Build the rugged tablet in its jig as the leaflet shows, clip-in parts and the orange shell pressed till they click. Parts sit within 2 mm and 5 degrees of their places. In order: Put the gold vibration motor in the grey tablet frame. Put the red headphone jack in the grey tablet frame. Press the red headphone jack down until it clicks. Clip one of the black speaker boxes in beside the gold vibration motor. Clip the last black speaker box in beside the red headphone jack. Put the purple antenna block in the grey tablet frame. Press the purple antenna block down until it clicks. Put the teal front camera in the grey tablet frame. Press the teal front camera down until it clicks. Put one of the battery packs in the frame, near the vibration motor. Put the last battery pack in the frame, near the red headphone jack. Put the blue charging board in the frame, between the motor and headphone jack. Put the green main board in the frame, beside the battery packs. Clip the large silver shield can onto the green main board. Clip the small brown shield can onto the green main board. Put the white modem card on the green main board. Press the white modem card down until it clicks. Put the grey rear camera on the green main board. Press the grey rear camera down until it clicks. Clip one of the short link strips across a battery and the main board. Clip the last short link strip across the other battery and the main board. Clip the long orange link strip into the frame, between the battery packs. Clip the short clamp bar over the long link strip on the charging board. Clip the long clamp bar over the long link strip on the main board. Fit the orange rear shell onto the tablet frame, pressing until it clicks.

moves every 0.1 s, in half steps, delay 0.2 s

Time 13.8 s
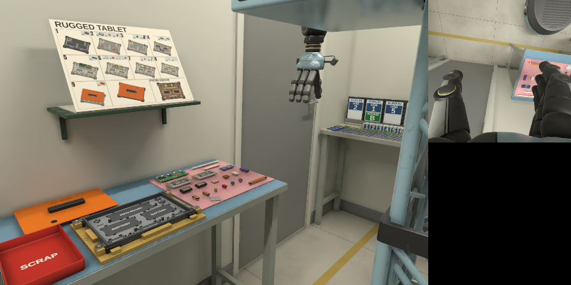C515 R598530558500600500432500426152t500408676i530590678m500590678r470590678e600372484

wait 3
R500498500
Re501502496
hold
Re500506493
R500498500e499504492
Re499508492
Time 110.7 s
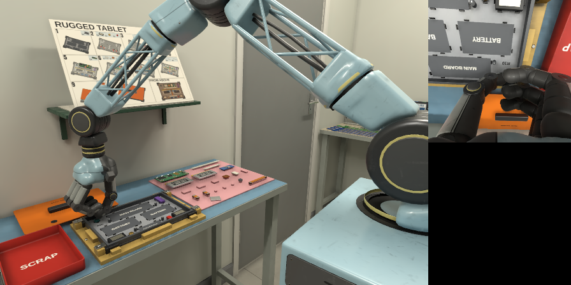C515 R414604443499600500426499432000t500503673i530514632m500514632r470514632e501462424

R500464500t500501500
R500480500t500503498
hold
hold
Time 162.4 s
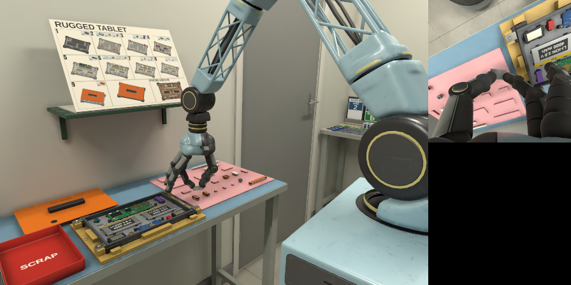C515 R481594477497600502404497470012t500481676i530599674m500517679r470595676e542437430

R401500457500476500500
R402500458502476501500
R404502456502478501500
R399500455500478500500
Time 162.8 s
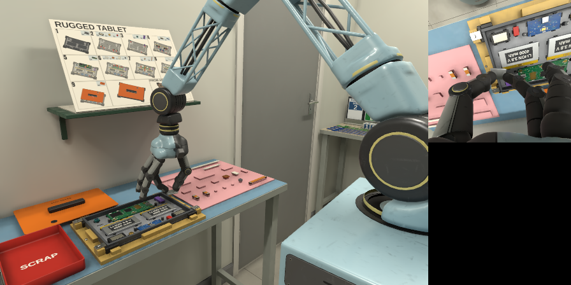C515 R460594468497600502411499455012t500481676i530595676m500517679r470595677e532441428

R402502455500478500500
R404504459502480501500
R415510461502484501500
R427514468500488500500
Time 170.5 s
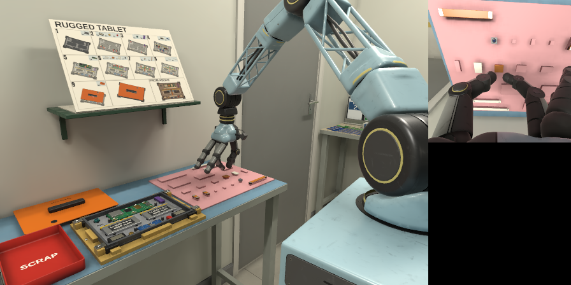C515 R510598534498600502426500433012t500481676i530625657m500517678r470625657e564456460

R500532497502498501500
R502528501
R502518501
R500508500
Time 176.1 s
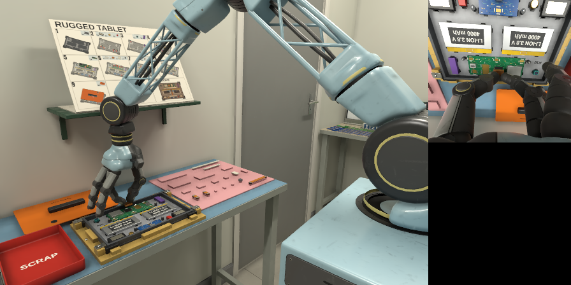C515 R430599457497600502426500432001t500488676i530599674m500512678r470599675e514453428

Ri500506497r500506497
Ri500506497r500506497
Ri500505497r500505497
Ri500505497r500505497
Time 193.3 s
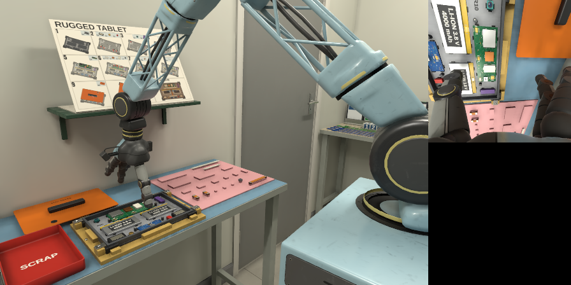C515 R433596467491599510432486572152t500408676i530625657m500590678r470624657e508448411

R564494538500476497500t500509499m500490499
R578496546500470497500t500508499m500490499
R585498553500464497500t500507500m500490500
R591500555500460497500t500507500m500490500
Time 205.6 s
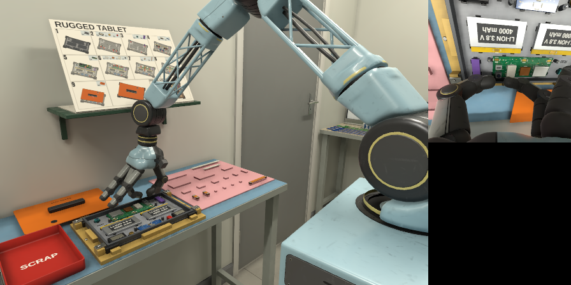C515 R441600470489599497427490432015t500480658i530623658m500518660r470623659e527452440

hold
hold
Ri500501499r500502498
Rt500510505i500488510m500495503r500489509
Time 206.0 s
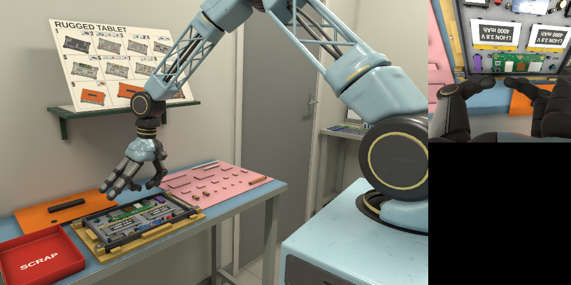C515 R441597469489599496427489432015t500480658i530623658m500518660r470623659e528452439

Rt500531510i500455526m500496518r500456526
Rt500550507i500420531m500500526r500422531
Rt500560493i500412522m500495522r500415522
Rt500546488i500435508r500436508
Rt500535482i500465500m500484501r500466500
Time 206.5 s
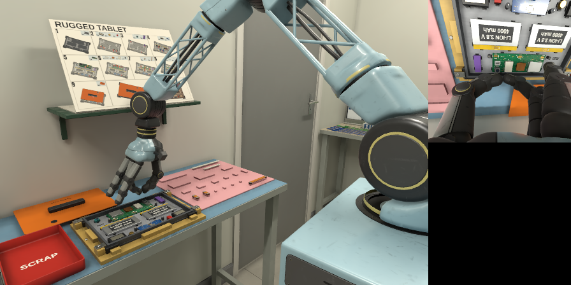C515 R440597469489599496427490432000t500501670i530584682m500519679r470585682e528452439

Rt500519487i500481498m500486500r500483498
Rt500512490i500487495m500475495r500486495
Rt500497497i500487481m500467481r500484482
Rt500483500i500493460m500472458r500488460
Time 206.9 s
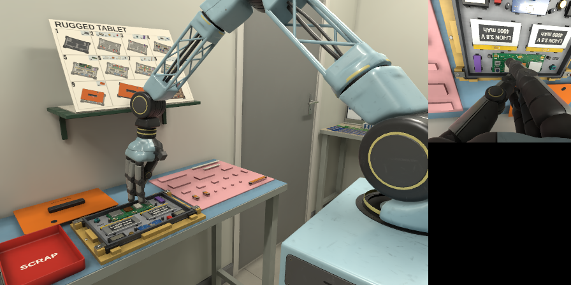C515 R440597469489599496427490432000t500525674i530518690m500542692r470520690e528452439

Rt500477500i500506451m500479448r500503450
Rt500476503i500511463m500482456r500510465
Rt500477508m500482464
Rt500489503i500505494m500496485r500506497
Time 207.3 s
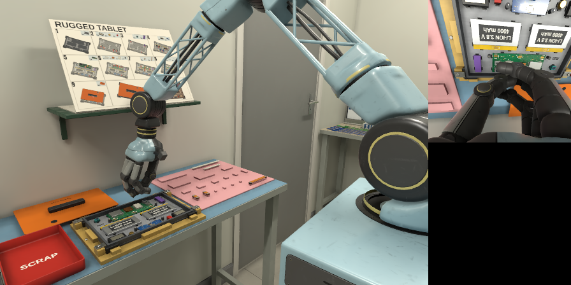C515 R440597469489599496427490432000t500521665i530504652m500537671r470502652e528452439

Rt500494502i500502497m500499494r500504496
Rt500498500
R503496500500500497500t500500501i500501499m500498498
R504494498502500494500
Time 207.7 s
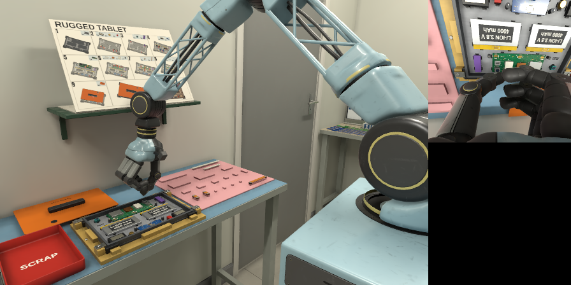C515 R440597469489599496427489432000t500499674i530514633m500518635r470513635e528452439

R506494499503502490500t500501501
R506496502505502486500t500501501m500499500
R503498510504500488500m500499500
R499500509503500490500
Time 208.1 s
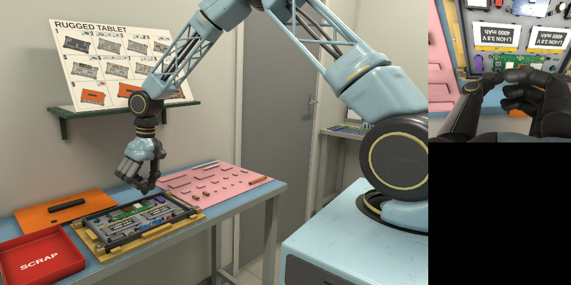C515 R441596469493600497427493432000t500498675i530514632m500516633r470514633e526451437

R500502507t500501500m500499499
R498500503t500501500
hold
Rm500499500
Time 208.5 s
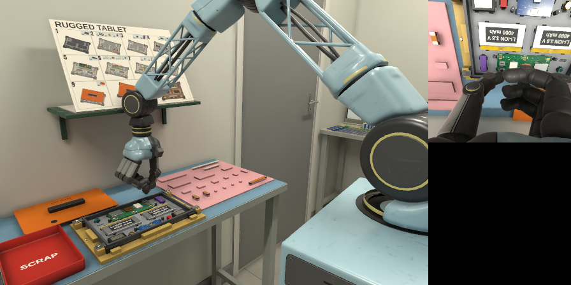C515 R442597471500600499426499433000t500499676i530514632m500515633r470515633e523453436

R500502500
R501508498
R501514498
R500520500
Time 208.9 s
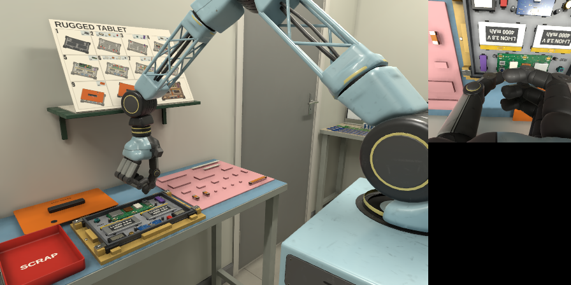C515 R442597471500600499426500433000t500500676i530514632m500514632r470515633e522453436

R500522500
R502522501
R500516500
R502514501
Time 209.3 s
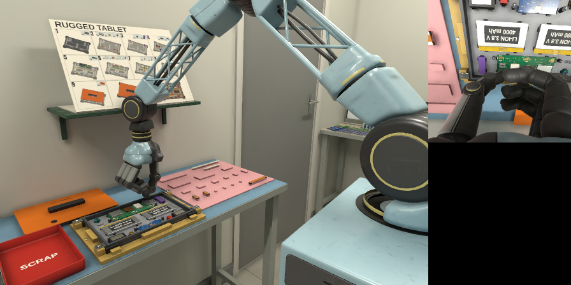C515 R442601471500600499426500433000t500500676i530514632m500514632r470515633e521455437

R502516501502498501500
R503530502
R503540502500500500500
R500538500t500498503
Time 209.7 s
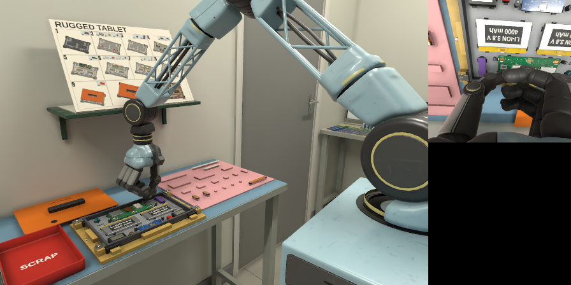C515 R442603471500600500427500432000t500502674i530514632m500514632r470515633e520456438

R495532497t500495505
R493514493
R491496491t500490508
R491482491t500489508
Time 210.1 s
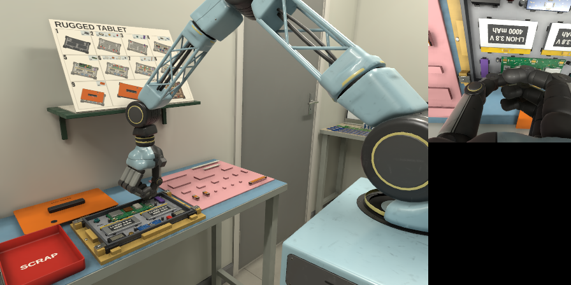C515 R443604472499600500426499432000t500508669i530514632m500514632r470515633e521456439

R495474494t500490507
R498466499
R500466500t500501500
R500480500t500503498
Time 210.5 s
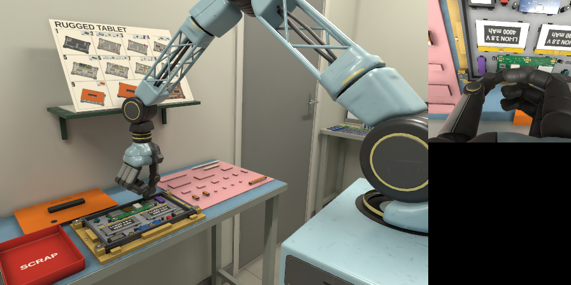C515 R442599471500600500426500432000t500496679i530514632m500514632r470515633e522454436

Rt500504497
hold
hold
Ri500500501m500500501
Rt500487505i500507516m500504513r500507516
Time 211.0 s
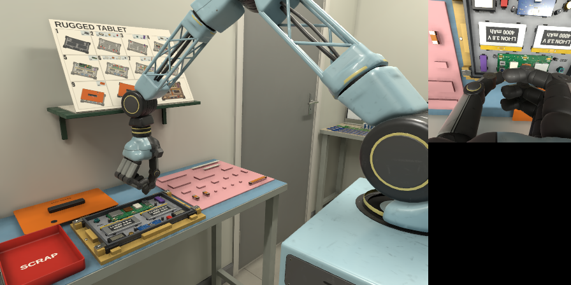C515 R442597471500600500426500432000t500500676i530514632m500514632r470515633e522452436

Rt500457510i500540540m500524537r500540539
Rt500432507i500579538m500556545r500579538
Rt500421496i500591513m500567530r500588515
Rt500442491i500570488m500548510r500569488
R502498501t500465490i500537481m500526498r500536482
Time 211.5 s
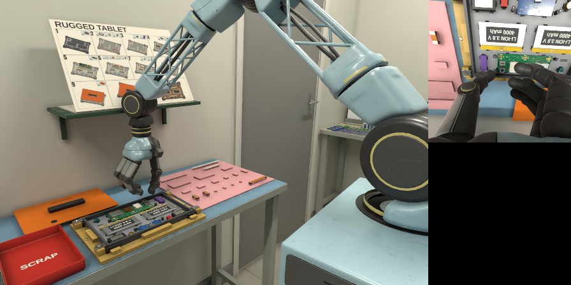C515 R442597471500600500426500432048t500467686i530551672m500538670r470551672e522452436

Ri500515489r500516489
Rr500509494
R501500498t500500499m500499500
R510496493500504500500t500504500i500501499m500495500
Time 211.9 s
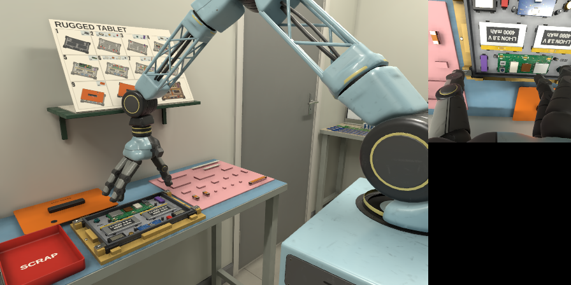C515 R442596471500600500426500432152t500409677i530622659m500589679r470620660e523452436

R523490492500510500500t500508500m500491500
R535486503500524500500t500509499m500490499
R543490516500538500500t500510499m500490499
R547492524500550500500t500509499m500490499
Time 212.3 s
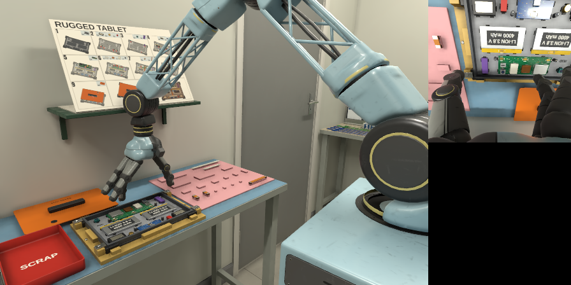C515 R444595470500600500424500435148t500413677i530624657m500584679r470624658e524450434

R551496521500558500500t500507500m500490500
R549496520500562500500t500506500m500490500
R548498519498562499500t500507500m500489500
R546498518498562499500t500507499m500489500
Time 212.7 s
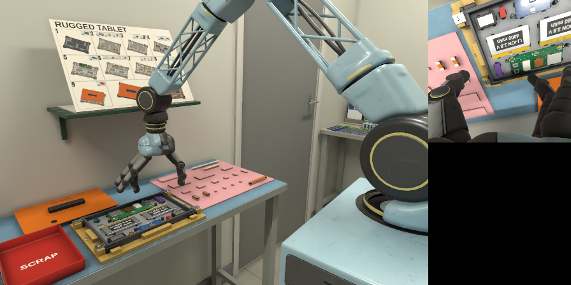C515 R455594474499600500405499470122t500424676i530625657m500570678r470624658e528445431

R546500518500560500500t500508499m500488500
R546500518501560498500t500508499m500488500
R548502519501562498500t500508500m500488500
R549504518500562500500t500509500m500489500
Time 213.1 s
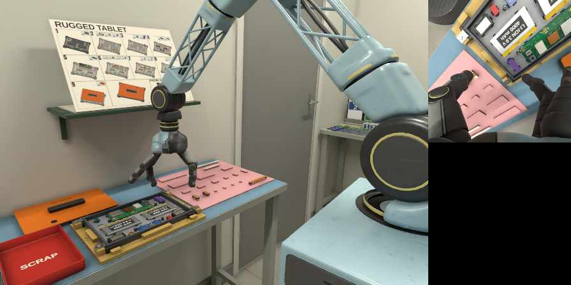C515 R463593478499600500400499509103t500432676i530625657m500558678r470624658e529443429

R551504519500560500500t500510500m500489500
R549508518500552500500t500510500m500488500
R544512517500544500500t500510500m500488500
R537516514500534500500t500509500m500488500
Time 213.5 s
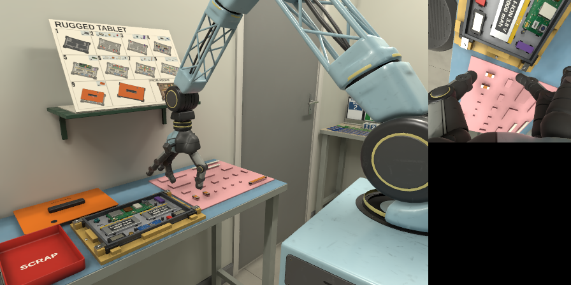C515 R474594482499600500415499552080t500441676i530625657m500544678r470624658e530441426

R526518509500526500500t500510500m500488500
R512514504t500511500m500489500
R504506501501504498500t500512500m500489500
R500500500t500512500m500495500
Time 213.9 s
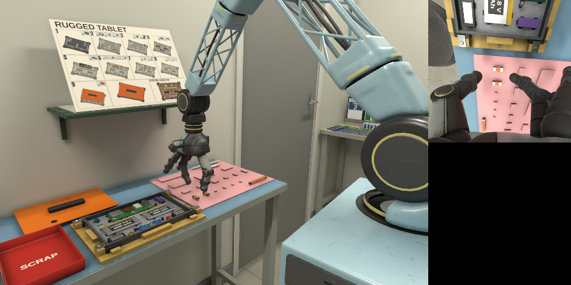C515 R482598485499600500433499574052t500453676i530625657m500528678r470624658e530441427

Rt500512500m500495500
Rt500512500
Rt500512500
hold
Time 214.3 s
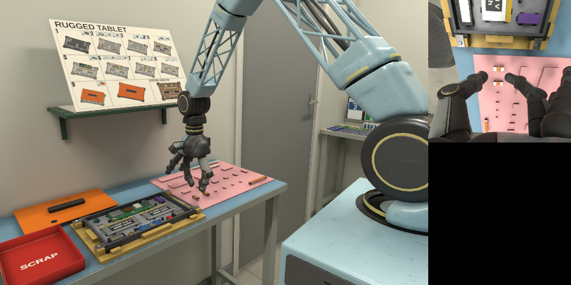C515 R482598485499600501433499574030t500466676i530625657m500520678r470624658e530441426

Rt500507498i500497503m500487496r500499501
Rt500501500i500500501m500500501r500501499
Rt500503500m500502500
Rt500505499m500496498r500500499
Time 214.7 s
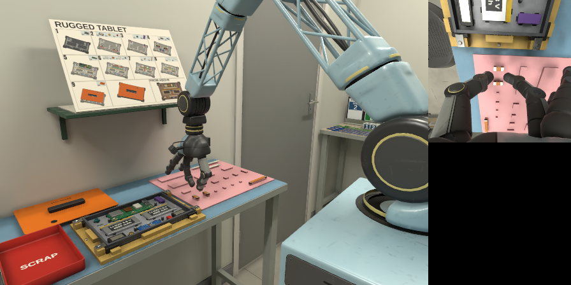C515 R482598485499600501433499574017t500476676i530624657m500516677r470624658e530441426

Rt500503500m500503500r500502498
Ri500501499m500503501r500503497
Rt500500501
hold
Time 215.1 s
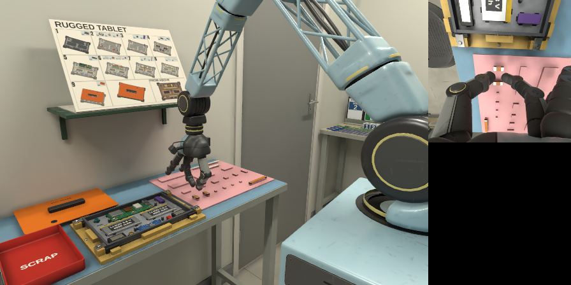C515 R482598485499600501433499574010t500479675i530624658m500513676r470621660e530441426

Ri500502498
R500506500500498500500
R500516500498496499500
R500524500498496499500
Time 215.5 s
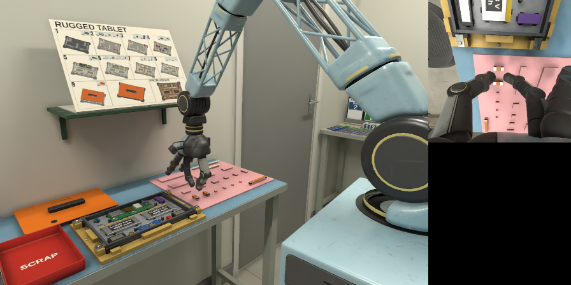C515 R482598485499600501433499574015t500479676i530623659m500518678r470622659e529441426

R500530500500494500500
R498528499
R501524498499498502500
R500514500
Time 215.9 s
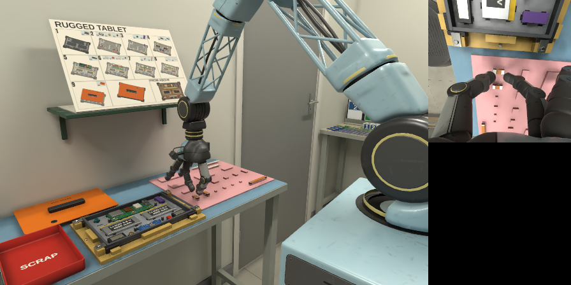C515 R482604485500600500430500572015t500479676i530623659m500518678r470622659e527444430

R502506501500500500500
R500502500
hold
hold
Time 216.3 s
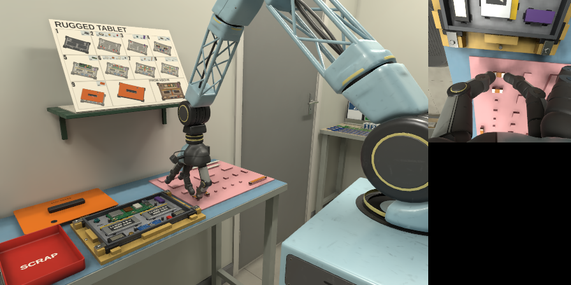C515 R482606485500600500430500572015t500479676i530623659m500518678r470622659e527445431

hold
Rt500503500i500502498m500497500r500503498
Rt500505500m500495500
Rm500500501
Rt500505500m500501500
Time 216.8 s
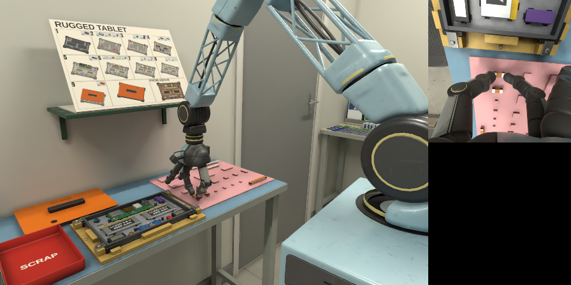C515 R482606485500600500430500572014t500480676i530622659m500518678r470623658e527445431

Rt500506499
Rt500506499
Rt500506499
Rt500505500
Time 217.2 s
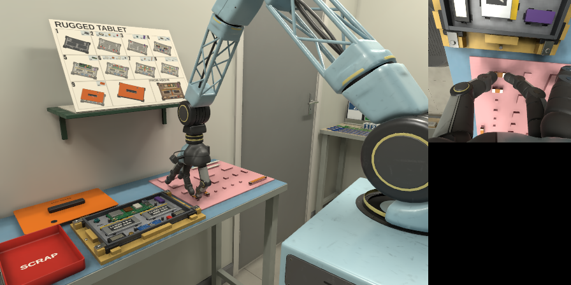C515 R482606485500600500430500572012t500484676i530622660m500520679r470624657e527445431

Rt500505500
Rt500501499m500495498
Rt500503499i500501499m500490497r500496503
Rt500505498i500496503m500487496r500493506
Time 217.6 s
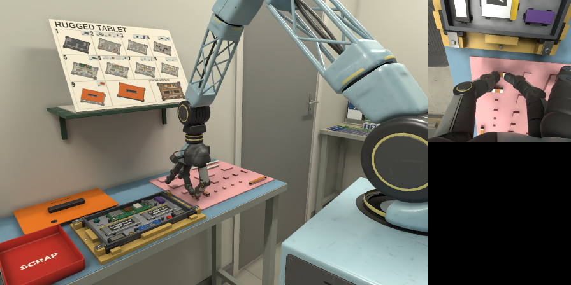C515 R482606485500600500430500572007t500489676i530622660m500520679r470625657e527445430

Rt500506497i500493506m500487496r500492506
Ri500492506r500492506
Ri500494504r500492506
R501502498i500495503r500492505
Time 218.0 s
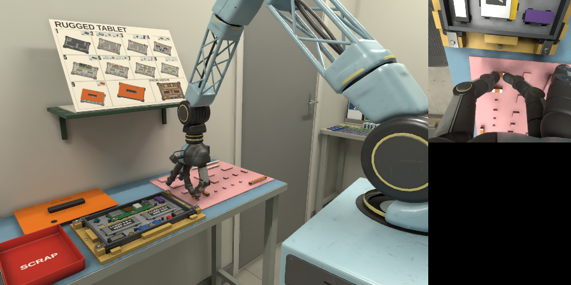C515 R481606485500600500430500572005t500488676i530615665m500517678r470617663e527445430

R501500498i500494504r500492505
Ri500493504r500492505
R500490500i500493504r500492505
R498476499r500492504
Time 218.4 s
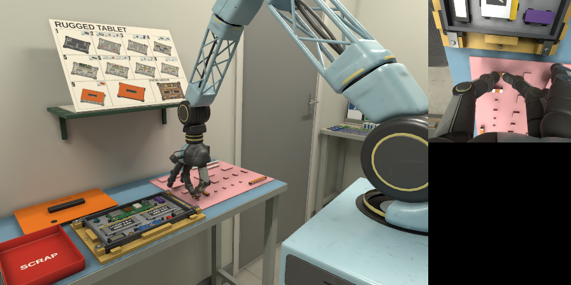C515 R482606485500600500430500572005t500488676i530608670m500516678r470608669e527445430

R489462492i500495502r500492504
R474454481i500495502r500493504
R454458465
R434466451i500495502
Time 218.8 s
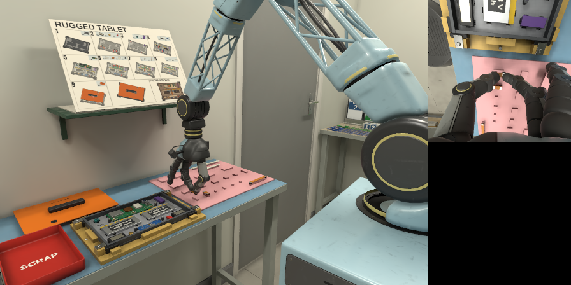C515 R479599483500600500430500572005t500488676i530599674m500516678r470597675e529442426

R424480441
R419492438500502500500
R418498437
R416498435500502500500
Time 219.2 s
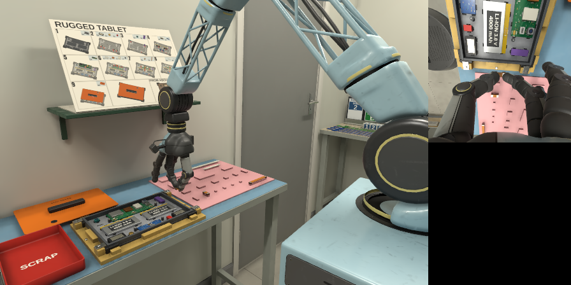C515 R466594473500600500430500572005t500488676i530595676m500516678r470595676e525440420

R416500435
R418500437
R418502437
R419504438500502503500
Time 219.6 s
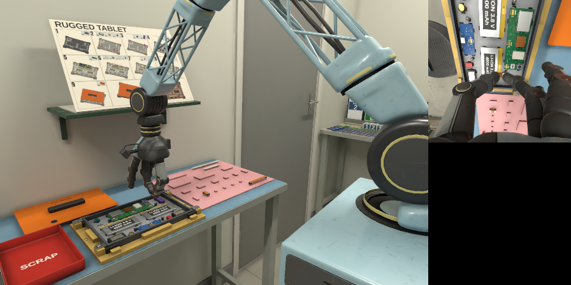C515 R449594459500600500431500573005t500488676i530595676m500516678r470595676e516442413

R424508441
R434508448
R450514460
R465520473500500500500
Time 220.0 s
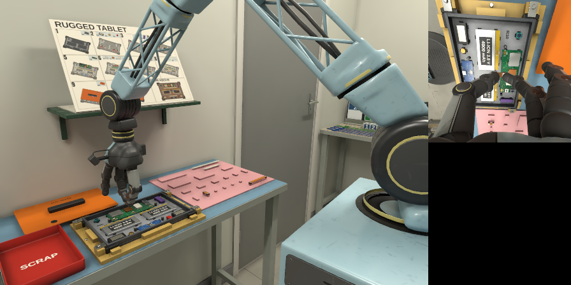C515 R431595445499600500432499573005t500488676i530595676m500516678r470595676e505447405

R480518486
hold
hold
hold
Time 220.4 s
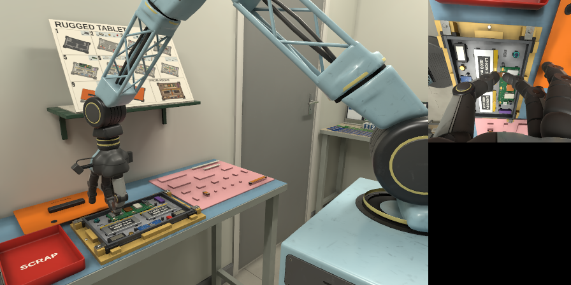C515 R426598441500600500432500573005t500488676i530595676m500516678r470595676e501450403

hold
R501506498
R501512498500502500500
R501518498
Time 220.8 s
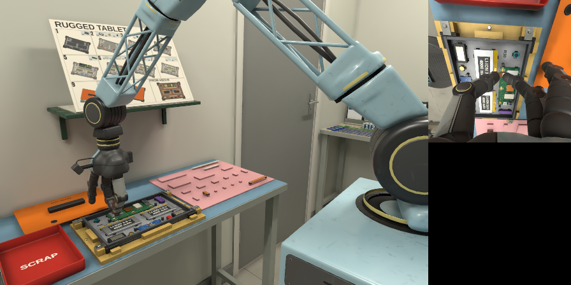C515 R426599441499600500432499573005t500488676i530595676m500516678r470595676e501450404

R500520500
R501518498
R500514500
R500512500
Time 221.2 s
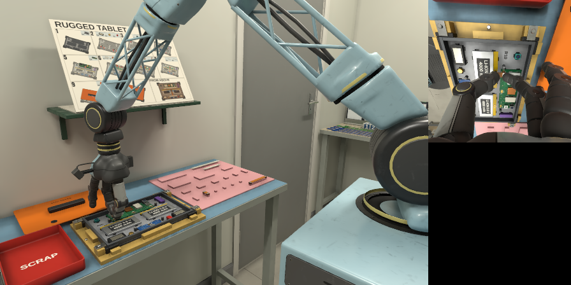C515 R426602441499600500433499574005t500488676i530595676m500516678r470595676e500451404

R502514501
R502524501
R500530500
R500530500
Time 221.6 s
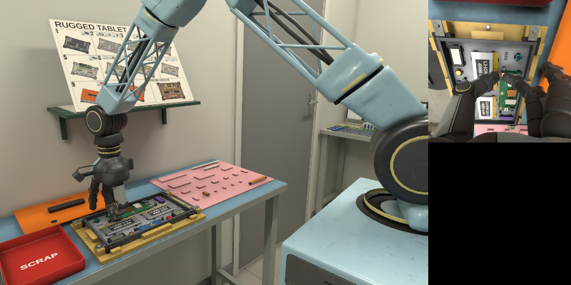C515 R426604441499600500433499574005t500487675i530595676m500516678r470595676e499452404

R501528498498500499500
R501518498
R501508498
R501500498
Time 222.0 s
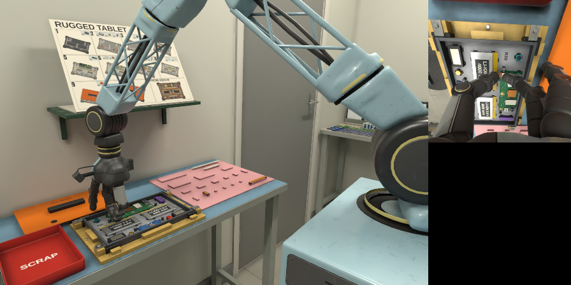C515 R426604441499600500433499574005t500487675i530595676m500516677r470595676e499453405

R501492498
R500482500
R500472500
R500476500
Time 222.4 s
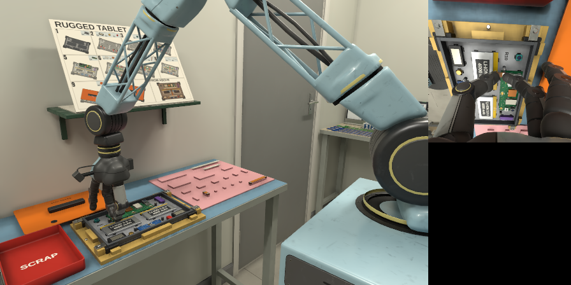C515 R426603441500600500433500574005t500488675i530595676m500516678r470595676e499452405

Rt500505499
R500502500t500497502i500530481m500503502r500530480
Rt500500502m500499502
R502498501t500493501i500520487m500503501r500518489
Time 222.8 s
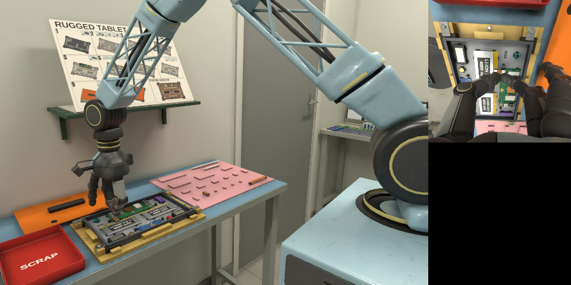C515 R426600441499600500433500574000t500491674i530595676m500511676r470596676e501450404

R507488505t500491500i500508493m500505500r500508493
R514478512t500490500m500507500r500503497
R531474525
R547478538
